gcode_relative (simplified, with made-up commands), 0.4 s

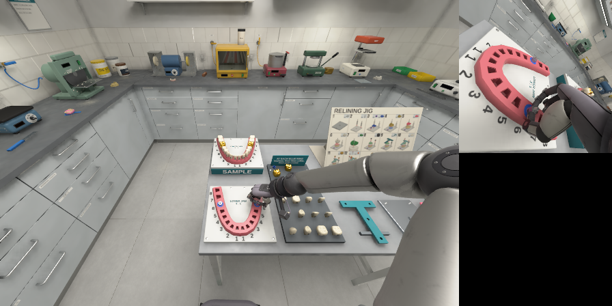R 450 -103 15, 0 0 -100, 47 88 0, 4, tips 15 27 90, 17 48 91, 6 38 53, -9 36 47. Base. Camera 133 0 566, 74 1 -67, 2 -100 0

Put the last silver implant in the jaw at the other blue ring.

G91 G1 X-1.7 Y-1.6 Z-0.1 A0.1 B0.0 C-47.4 S0.0
